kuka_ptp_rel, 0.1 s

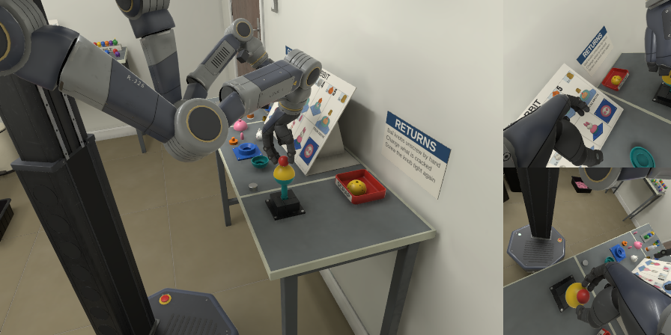R joints -24 55 -45 48 54 -92 -88, 417 142 158, 26 -18 -95, -78 54 -32, 34, tips 15 22 124, 24 71 126, 6 71 126, -10 40 66, -21 39 59. L joints -25 15 77 117 14 -96 -49, 376 376 209, 0 0 -100, -100 -4 0, 74, tips 15 -2 124, 24 -91 125, 7 -91 125, -10 -40 66, -21 -39 59. Torso joints 725. Base. Camera 525 -624 613, -21 82 -53, 98 20 -7

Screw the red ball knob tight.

R: PTP_REL {A1 -1.39, A2 1.62, A3 -1.75, A4 -2.44, A5 0.67, A6 -2.31, A7 -11.38}
R: GRIP(33.7)
L: GRIP(74.1)
